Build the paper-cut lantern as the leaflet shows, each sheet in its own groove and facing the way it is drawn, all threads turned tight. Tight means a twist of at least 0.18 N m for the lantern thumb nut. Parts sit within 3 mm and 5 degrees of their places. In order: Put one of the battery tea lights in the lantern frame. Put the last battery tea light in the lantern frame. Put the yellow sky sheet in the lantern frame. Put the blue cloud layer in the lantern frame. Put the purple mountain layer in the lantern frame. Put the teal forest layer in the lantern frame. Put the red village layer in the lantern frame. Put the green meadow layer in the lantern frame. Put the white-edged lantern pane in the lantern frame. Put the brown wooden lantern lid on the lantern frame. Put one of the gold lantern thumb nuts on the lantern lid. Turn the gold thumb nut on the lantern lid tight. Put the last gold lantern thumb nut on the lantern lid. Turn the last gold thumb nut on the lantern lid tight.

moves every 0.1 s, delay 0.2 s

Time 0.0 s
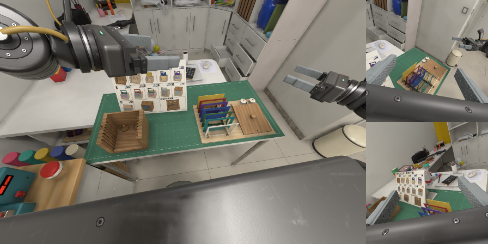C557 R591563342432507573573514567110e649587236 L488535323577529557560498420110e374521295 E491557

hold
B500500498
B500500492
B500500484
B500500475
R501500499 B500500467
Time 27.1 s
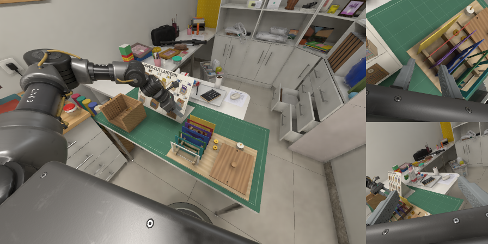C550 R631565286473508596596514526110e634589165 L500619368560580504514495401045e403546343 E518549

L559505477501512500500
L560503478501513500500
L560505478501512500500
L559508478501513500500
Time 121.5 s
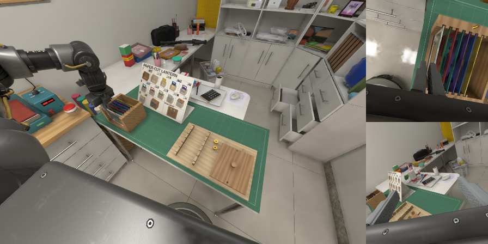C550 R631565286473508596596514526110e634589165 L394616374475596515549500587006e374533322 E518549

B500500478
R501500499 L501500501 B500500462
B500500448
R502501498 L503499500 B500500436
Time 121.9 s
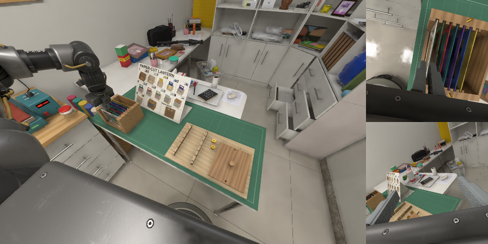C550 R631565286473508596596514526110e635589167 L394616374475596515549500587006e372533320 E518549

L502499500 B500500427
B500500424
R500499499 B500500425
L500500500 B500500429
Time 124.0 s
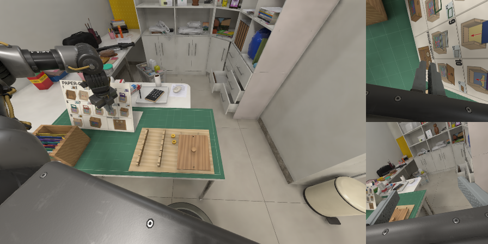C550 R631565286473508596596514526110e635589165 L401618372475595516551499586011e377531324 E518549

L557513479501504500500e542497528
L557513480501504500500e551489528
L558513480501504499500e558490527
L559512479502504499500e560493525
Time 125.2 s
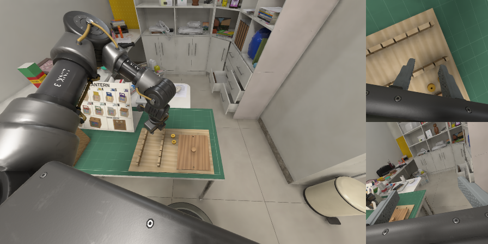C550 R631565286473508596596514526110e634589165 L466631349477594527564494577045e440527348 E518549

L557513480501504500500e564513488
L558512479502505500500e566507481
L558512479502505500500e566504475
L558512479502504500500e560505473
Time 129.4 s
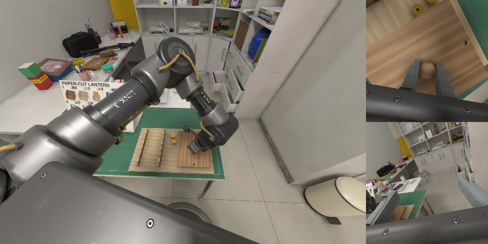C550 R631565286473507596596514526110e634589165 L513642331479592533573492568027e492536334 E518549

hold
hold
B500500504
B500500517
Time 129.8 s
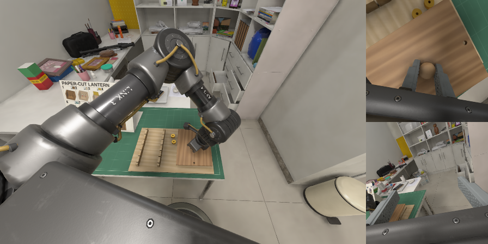C550 R631565286473507596596515526110e634589165 L513639332479592533573492568027e492533333 E518549

B500500535
R498500502 L498500501 B500500552
L498500501499499499500 B500500563
R498499502 B500500570
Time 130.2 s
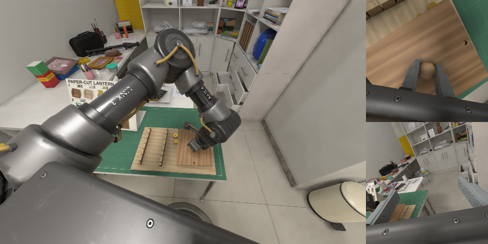C550 R631565286473507596596515526110e634589166 L513639332479592533573492568027e491533334 E518549

R499499501 L499499499 B500500567
B500500559
B500500544
B500500527
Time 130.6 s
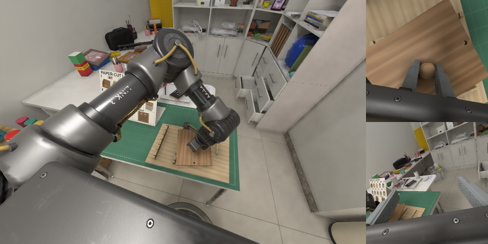C550 R631565287473508596596514526110e635589165 L513639332479593532572492569027e491533333 E518549

R501500498 L501499500
R501500497 L502499499501501501500
hold
hold
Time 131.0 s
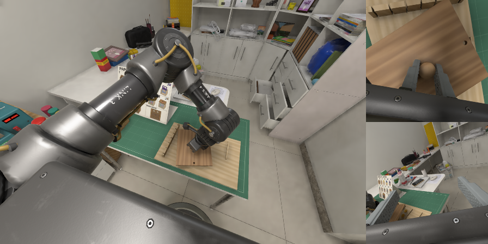C550 R631565287473508596596514526110e635589165 L513639331480593532572492569027e491533333 E518549

hold
hold
L481493507500508500500
L462487514500516501500
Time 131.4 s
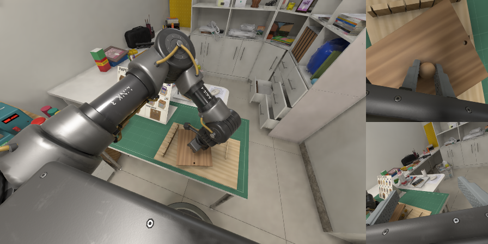C550 R631565286473507596596514526110e634589165 L513639331479592533573492568027e492533333 E518549

L447482520500522501500
L445483520499522502500
L446483520499522502500e439479518
L448483519500522502500e433481516
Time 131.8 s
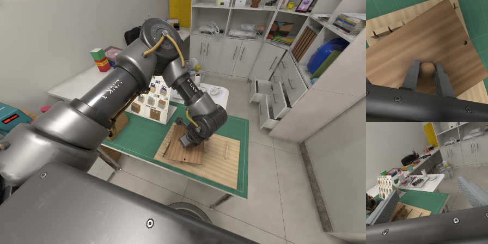C550 R631565286473507596596515526110e634589165 L502635336484592536583493555027e481528338 E518549

L448482519500522501500e424483512
L448482519500522501500e412490509
L448483519500521501500e398500505
L447483519500522502500e389509496
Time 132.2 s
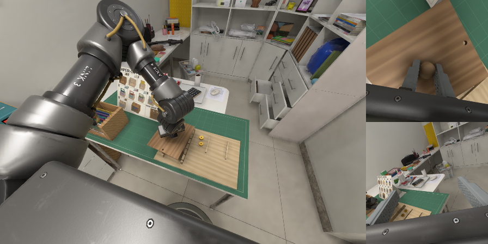C550 R631565286473507596596515526110e634589165 L482629343494592539596495529027e455521345 E518549

L447483519500522502500e386511483
L448483519500522502500e385516470
L448483518500522501500e389522457
L448483519500522501500
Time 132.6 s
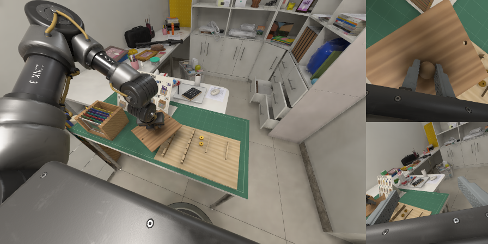C550 R631565286473507596596514526110e634589165 L463623350503592539600497500027e416523343 E518549

L447484519500522501500
L447486519500522501500
L448488518500522501500
L447490518501523502500
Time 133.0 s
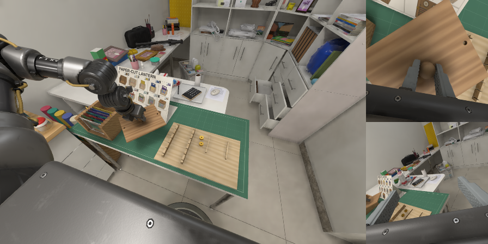C550 R631565286473507596596514526110e634589165 L444616357513593536596498472027e378531326 E518549

L447493518501523502500
L445496519500523502500
L445498519500522502500
L445499519500522501500
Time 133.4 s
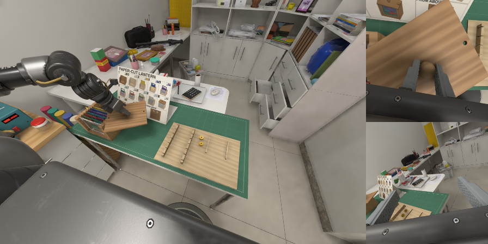C550 R631565286473507596596514526110e634589165 L424613364521593531584499445027e360541307 E518549

L446499518500522501500
L446499518500522502500
L446501518500522502500e506492510
L447503518501520502500e511487516
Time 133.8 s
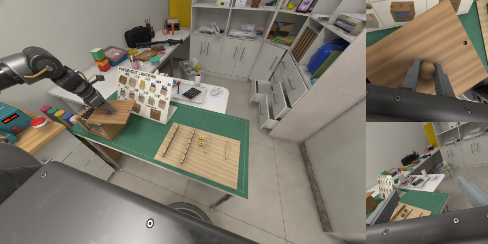C550 R631565286473507596596514526110e634589165 L405612370527593524567499426027e356545301 E518549

L454506516501513502500
L462509513
L477507508
hold
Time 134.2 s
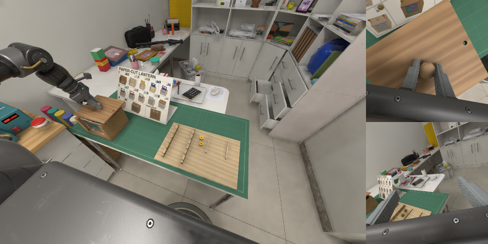C550 R631565286473508596596514526110e634589165 L383614377532593516544500410027e359542305 E518549

L498500501
hold
L500499500500501500500
hold
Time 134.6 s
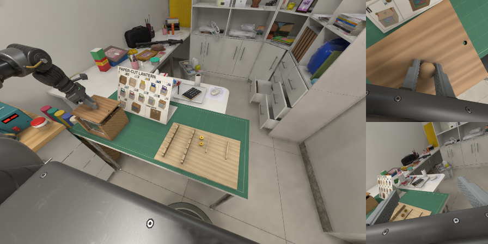C550 R631565286473508596596514526110e634589165 L377616380531594516543501410027e361542308 E518549

hold
hold
L501502497499500500500
L501506496497500500500
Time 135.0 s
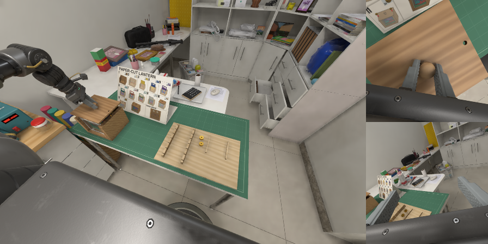C550 R631565286473508596596514526110e634589165 L377616380531594515542501409027e361542308 E518549

L500507496
L500506499
L499505500
L500505500
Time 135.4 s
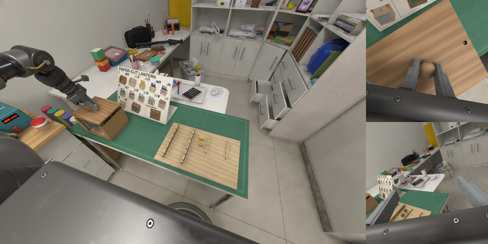C550 R631565286473508596596514526110e634589165 L377618379531594513542498409027e361542309 E518549

L500503499
hold
hold
hold
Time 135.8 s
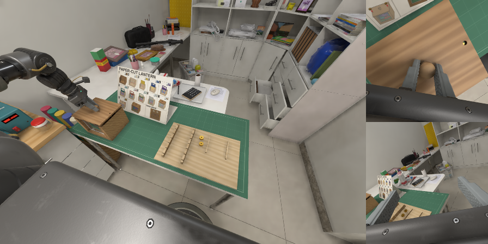C550 R631565286473508596596514526110e634589165 L377620379531594513542498409027e361542309 E518549

hold
hold
L500499499
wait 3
L500503500
L500507500
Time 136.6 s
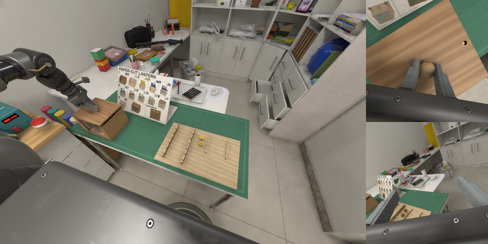C550 R631565286473507596596514526110e634589165 L377620378531594513542498409027e361543309 E518549

L500509500
L500507500
hold
hold
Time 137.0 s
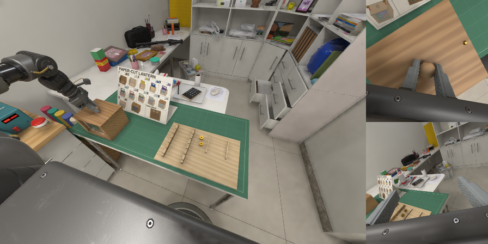C550 R631565286473508596596514526110e634589165 L377622378531594513542498409027e361543309 E518549

hold
hold
L500500500500500500515
hold
hold
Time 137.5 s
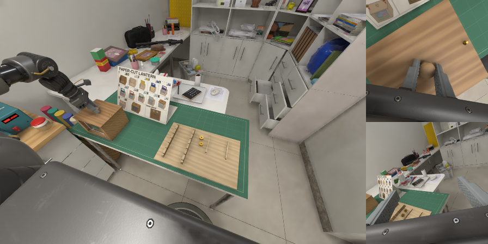C550 R631565286473508596596514526110e634589165 L377623378531594513542499409027e361544309 E518549

hold
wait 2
L500481500500500500496
L502464499500499500500
L513458498499495500500
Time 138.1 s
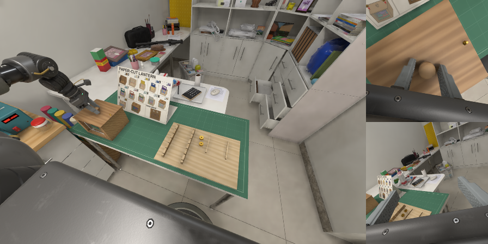C550 R631565286473507596596514526110e634589165 L377623378531594513542499409042e361544309 E518549

L526470495497491501500
L542488494496486502500
L552503492496483502500
L558513490496481502500
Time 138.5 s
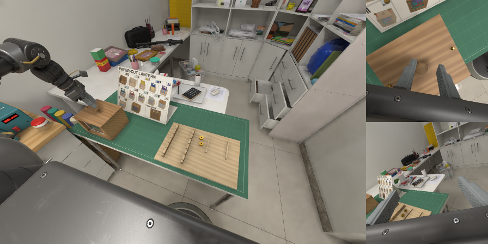C550 R631565286473507596596514526110e634589165 L381610378530594514547498412038e361541308 E518549

L559515490496482501500
L561515490496482501500
L561515490496483501500
L562516489496483501500
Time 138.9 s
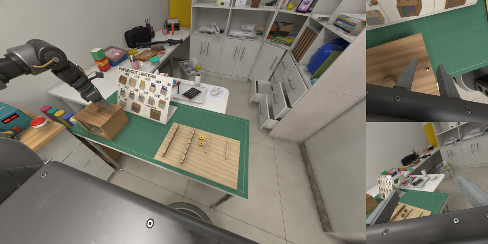C550 R631565286473508596596514526110e634589165 L402613375524596515566495425038e361541309 E518549

L561516489496483501500
L561516489496483500500e533492534
L561516490496483501500
L561515490496483501500
